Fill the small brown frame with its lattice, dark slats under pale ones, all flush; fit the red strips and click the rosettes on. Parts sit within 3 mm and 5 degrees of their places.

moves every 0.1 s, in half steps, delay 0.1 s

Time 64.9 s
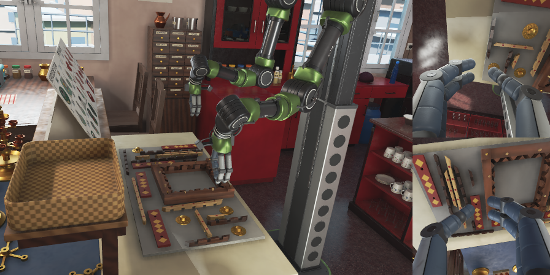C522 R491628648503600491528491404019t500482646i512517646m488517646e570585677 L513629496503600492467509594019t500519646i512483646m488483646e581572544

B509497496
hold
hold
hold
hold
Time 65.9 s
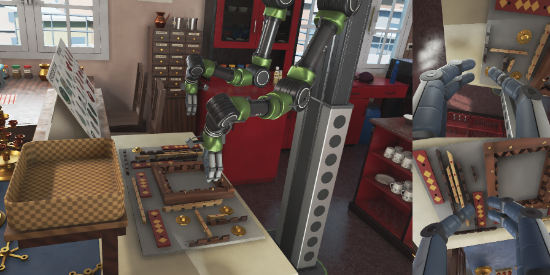C522 R489627649502600491527491404019t500482646i512517646m488517646e568585677 L511629496503600492468509594019t500519646i512483646m488483646e578571544

hold
hold
hold
hold
R501504503 L501502503
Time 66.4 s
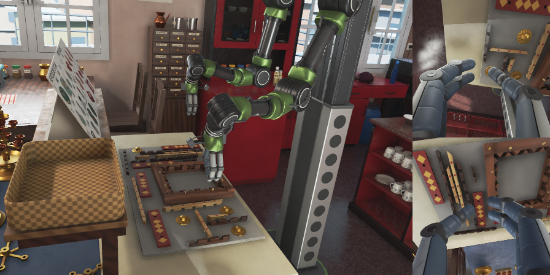C522 R489627648502600491527491404019t500482646i512517646m488517646e568585677 L511629496503600492467509594019t500519646i512483646m488483646e578571544

R503512503e498514499 L503512503e498512499
R503526503e498528499 L503524503e498526499
R503540503e496544499 L503538503e498542499
R502552501e496550499 L502550501e497548497
R500562500e498554499 L500562500e497552497
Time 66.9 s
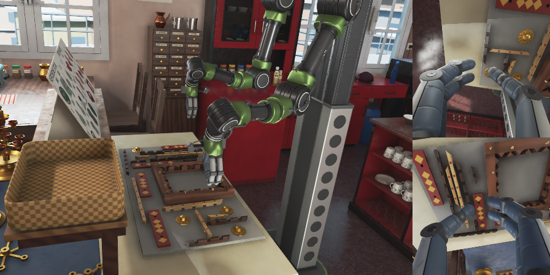C522 R489635649502600491527491404019t500482646i512517646m488517646e568591677 L511636496503600492468509594019t500519646i512483646m488483646e578577544

R500564500e498554499 L502564501e497552497
R501560503e498554499 L501560503e498552499
R501556503e498552499 L501554503e498552499
R503550503e498552499 L501550503e498552499
R501550503e496552499 L501550503e498552499
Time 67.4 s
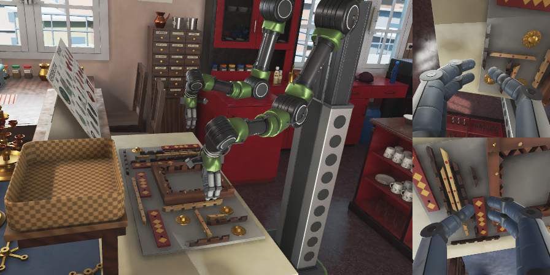C522 R489646648502600491527491404019t500482646i512517646m488517646e568602677 L511647496503600492467509594019t500519646i512483646m488483646e578588544

R501552503e496554499 L501550503e498552499
R501552503e496554499 L501550503e498552499
R502554501e498554499 L501552503e498552499
R502552501e498554499 L501552503e498552499
R502554501e498554499 L502552501e498552499
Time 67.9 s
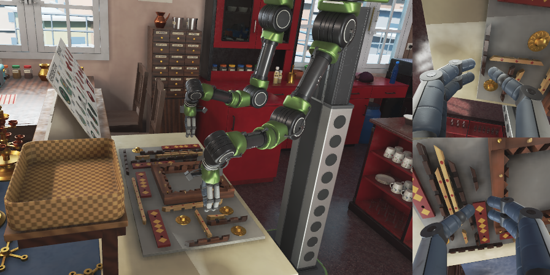C522 R489657648502600491527491404019t500482646i512517646m488517646e568613677 L511659496503600492467509594019t500519646i512483646m488483646e578599544

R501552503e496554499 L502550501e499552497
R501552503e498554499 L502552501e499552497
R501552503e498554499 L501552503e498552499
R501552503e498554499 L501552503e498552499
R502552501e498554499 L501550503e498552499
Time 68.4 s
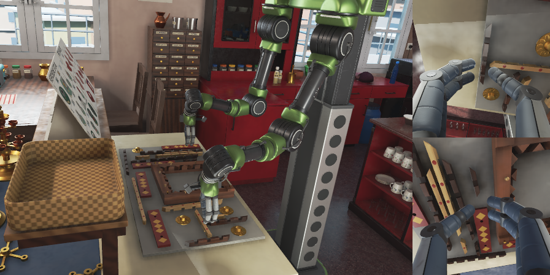C522 R489668649502600491527491404019t500482646i512517646m488517646e568624677 L511670496503600492467509594019t500519646i512483646m488483646e578611544

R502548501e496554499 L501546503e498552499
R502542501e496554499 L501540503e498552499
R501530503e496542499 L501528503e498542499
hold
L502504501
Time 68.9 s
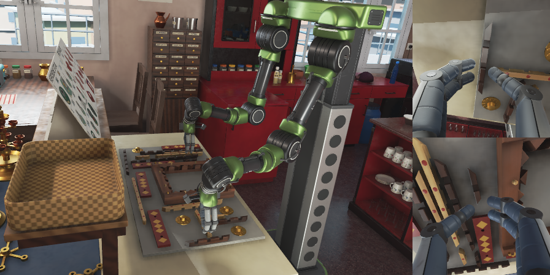C522 R489676649502600491527491404019t500482646i512517646m488517646e568634677 L511678496503600492468509594019t500519646i512483646m488483646e578621544

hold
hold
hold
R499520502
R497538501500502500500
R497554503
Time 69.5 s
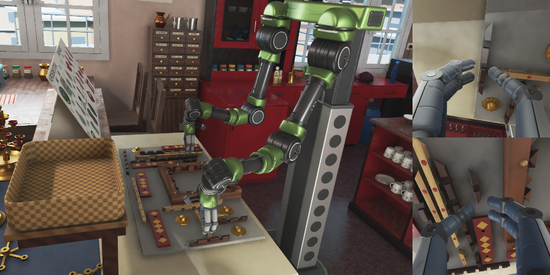C522 R489678649502600491527491404019t500482646i512517646m488517646e568634677 L511678496503600492467509594019t500519646i512483646m488483646e578620544

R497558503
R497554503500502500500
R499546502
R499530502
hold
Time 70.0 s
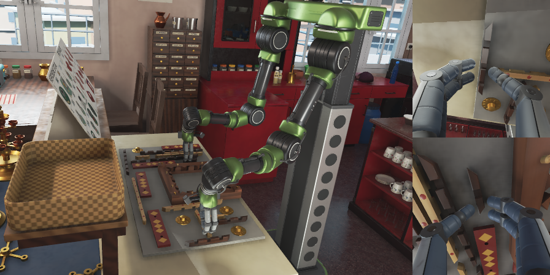C522 R488689649503600492526491404019t500482646i512517646m488517646e568634677 L511678496503600492467509594019t500519646i512483646m488483646e578620544

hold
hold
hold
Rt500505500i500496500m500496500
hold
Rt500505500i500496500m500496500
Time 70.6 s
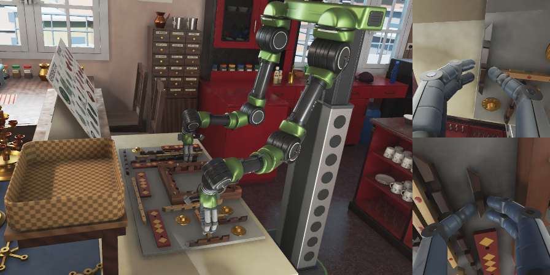C522 R488690649502600492526491404013t500485646i512515646m488515646e568634677 L511678496503600492467509594019t500519646i512483646m488483646e578620544

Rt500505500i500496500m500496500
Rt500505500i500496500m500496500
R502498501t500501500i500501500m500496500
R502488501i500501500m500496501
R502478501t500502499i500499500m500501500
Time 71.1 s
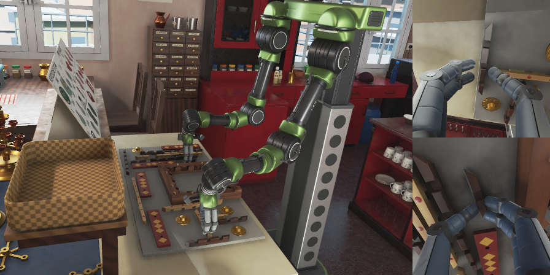C522 R488690649502600492526491404008t500488646i512514647m488510647e568634677 L511678496503600492467509594019t500519646i512483646m488483646e578620544

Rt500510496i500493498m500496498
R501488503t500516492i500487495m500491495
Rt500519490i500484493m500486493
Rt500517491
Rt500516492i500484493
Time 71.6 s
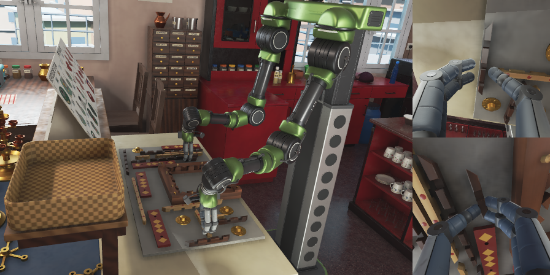C522 R488687649502600492526491404003t500491644i512513647m488509646e568634677 L511678496503600492467509594019t500519646i512483646m488483646e578620544

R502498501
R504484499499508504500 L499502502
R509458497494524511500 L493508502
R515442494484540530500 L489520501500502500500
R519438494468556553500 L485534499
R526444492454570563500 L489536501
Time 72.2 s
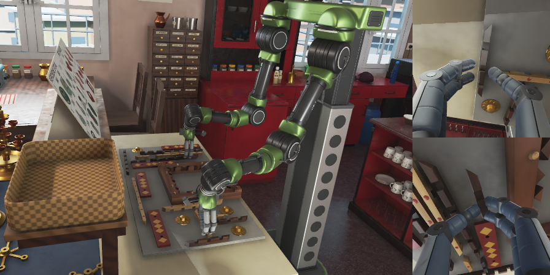C522 R489680647486598485509486401003t500491644i512513647m488509646e574635680 L509681496503600492468509594019t500519646i512483646m488483646e577619543

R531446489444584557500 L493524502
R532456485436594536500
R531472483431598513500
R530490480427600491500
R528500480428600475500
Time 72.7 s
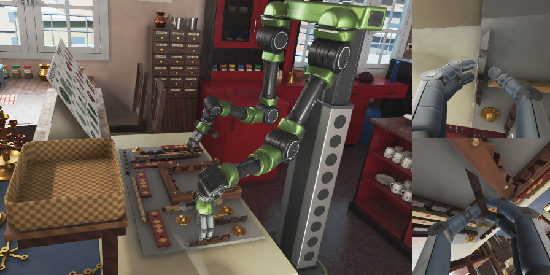C522 R495671644447579469458444429003t500491644i512513647m488509646e590635689 L508684496503600492468509594019t500519646i512483646m488483646e575619542

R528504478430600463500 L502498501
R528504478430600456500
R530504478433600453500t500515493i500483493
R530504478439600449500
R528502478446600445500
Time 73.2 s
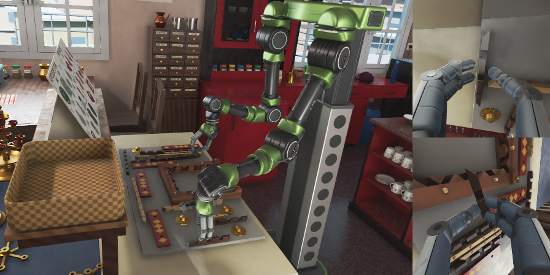C522 R500672639447579469417444498003t500491644i512513647m488509646e593634689 L508684496503600492468509594019t500519646i512483646m488483646e575619542

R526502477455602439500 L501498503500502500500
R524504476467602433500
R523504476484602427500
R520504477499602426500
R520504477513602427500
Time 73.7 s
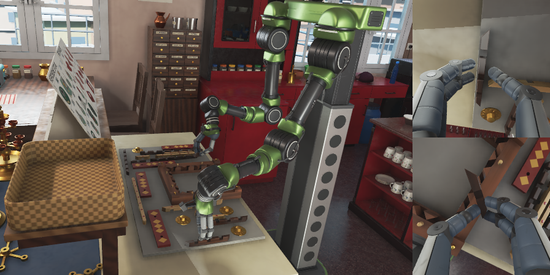C522 R505673634468593481428489569003t500491644i512513647m488509646e589635687 L508684496503600492469509595019t500519646i512483646m488483646e575619542

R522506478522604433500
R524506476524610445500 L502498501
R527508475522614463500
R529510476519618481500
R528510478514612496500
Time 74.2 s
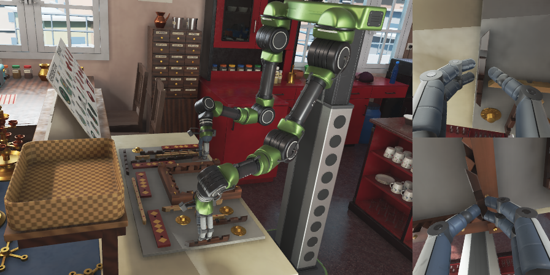C522 R510675630504600506496494600003t500491644i512513647m488509646e583635685 L508684496503600492469509595019t500519646i512483646m488483646e575619542

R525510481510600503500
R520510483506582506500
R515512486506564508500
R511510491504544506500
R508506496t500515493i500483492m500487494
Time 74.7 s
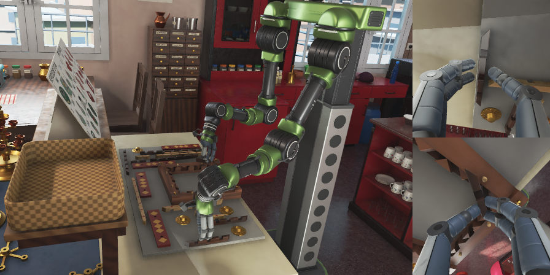C522 R515678626507599510558488581003t500491644i512513647m488509646e587635689 L508684496503600492469509595019t500519646i512483646m488483646e575619542

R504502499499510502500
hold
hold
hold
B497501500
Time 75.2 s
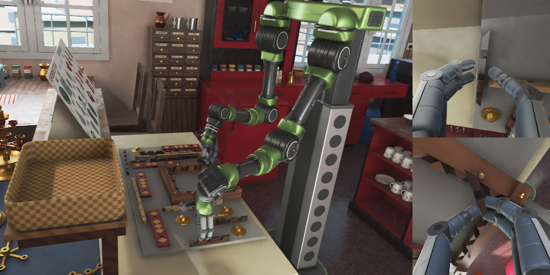C522 R515678625507599510562488578003t500491644i512512646m488509646e587635689 L508684496503600492469509595019t500519646i512483646m488483646e575619542

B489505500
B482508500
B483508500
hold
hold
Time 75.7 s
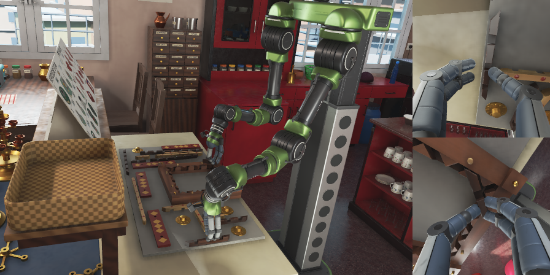C522 R523678625506599510562489578003t500491644i512512646m488509646e594635689 L517684495502600492469508595019t500519646i512483646m488483646e582619542

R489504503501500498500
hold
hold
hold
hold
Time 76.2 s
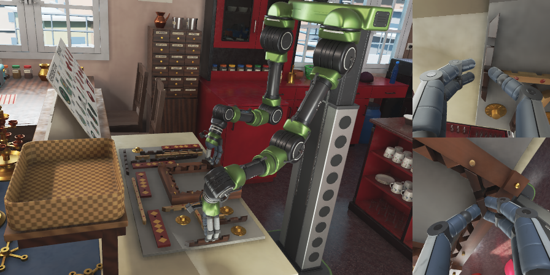C522 R521679625507599510561488578003t500491644i512512646m488509646e593635688 L514684495503600492469509595019t500519646i512483646m488483646e582619542

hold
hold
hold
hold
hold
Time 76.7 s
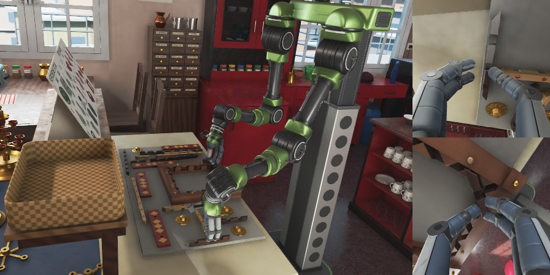C522 R521679625507599510561488578003t500491644i512512646m488509646e593635688 L515684495503600492469509595019t500519646i512483646m488483646e582618542

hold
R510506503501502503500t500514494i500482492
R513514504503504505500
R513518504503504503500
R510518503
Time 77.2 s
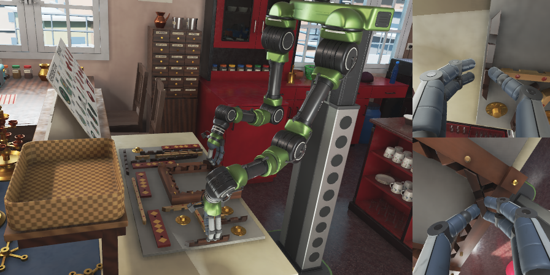C522 R523680625505599511563488577003t500490645i512512646m488509645e595635690 L515684495503600492469509595019t500519646i512483646m488483646e582619542

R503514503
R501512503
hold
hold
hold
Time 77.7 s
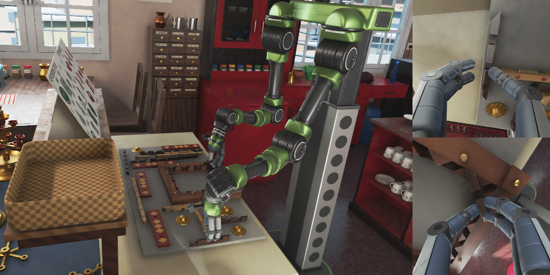C522 R523682625505599511563488577003t500490645i512512646m488508645e595635690 L515684495503600492469509595019t500519646i512483646m488483646e582619542

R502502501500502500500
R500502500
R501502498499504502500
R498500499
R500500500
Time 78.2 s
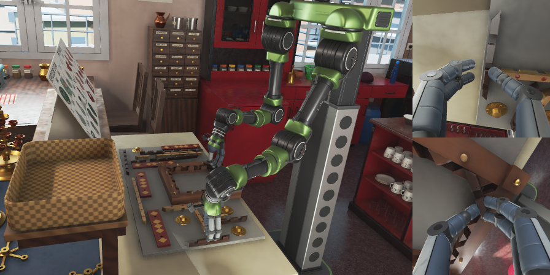C522 R523683625505599511565488575003t500490645i512511646m488508645e595635690 L515684495503600492469509595019t500519646i512483646m488483646e582619542

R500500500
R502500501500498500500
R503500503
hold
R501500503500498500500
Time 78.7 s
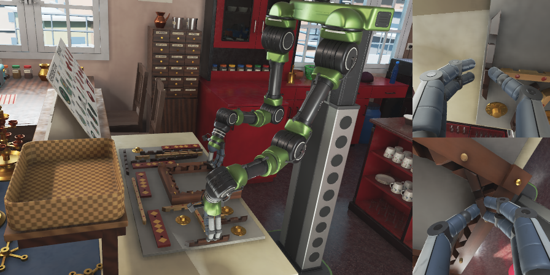C522 R523683625505599511564488576003t500490645i512511646m488508645e595635690 L515684495503600492469509595019t500519646i512483646m488483646e582619542

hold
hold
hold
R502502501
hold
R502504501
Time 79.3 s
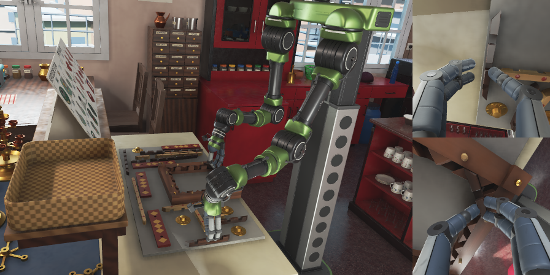C522 R523683625505599512564488576003t500490645i512511646m488508645e595635690 L515684495503600492469509595019t500519646i512483646m488483646e582619542

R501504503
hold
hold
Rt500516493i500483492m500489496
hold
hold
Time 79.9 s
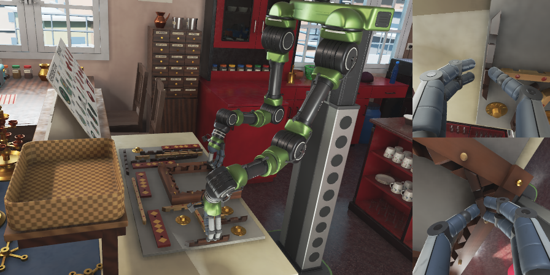C522 R523684625505599512564488576003t500490645i512511646m488508645e595635690 L515684495503600492469509595019t500519646i512483646m488483646e582619542

Rt500508497i500491496m500494498
Rt500501500i500500501m500500499
Rt500499500i500502500m500502500
Rt500498500i500503500m500503500
R501498503t500497499i500504500m500504500
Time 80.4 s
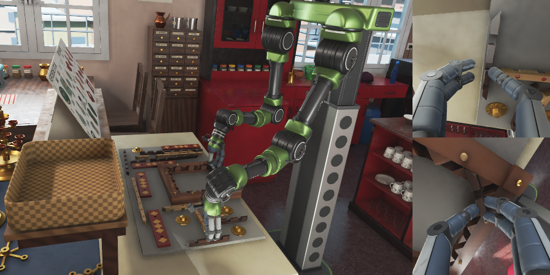C522 R523684625505599512563488576007t500488646i512513647m488510645e595635690 L515684495503600492469509595019t500519646i512483646m488483646e582619542

R501490503t500493499i500506500m500507500
R502474501i500506500m500508501
R502460501t500496500i500502500m500505501
R502464501m500502501
hold
